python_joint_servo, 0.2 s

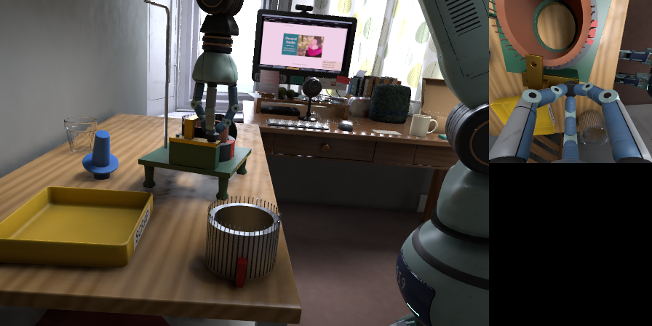R joints 19 12 97 4 60 -167, 439 -148 157, 0 0 -100, -83 56 0, 13, tips 0 -15 147, 13 7 146, -13 7 146. Torso joints 151. Base. Camera 386 611 320, -2 -95 -30, -100 0 8
arm.servo_j([0.332, 0.211, 1.691, 0.076, 1.053, -2.912])
arm.gripper.move(0.013)
arm.move_thumb(0.000, -0.015, 0.147)
arm.move_index(0.013, 0.007, 0.146)
arm.move_middle(-0.013, 0.007, 0.146)
torso.move(0.151)
base.move(0.000, 0.000, 0.000)

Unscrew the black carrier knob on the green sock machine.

arm.servo_j([0.330, 0.208, 1.697, 0.066, 1.047, -2.892])
arm.gripper.move(0.016)
arm.move_index(0.015, 0.008, 0.147)
arm.move_middle(-0.013, 0.010, 0.147)
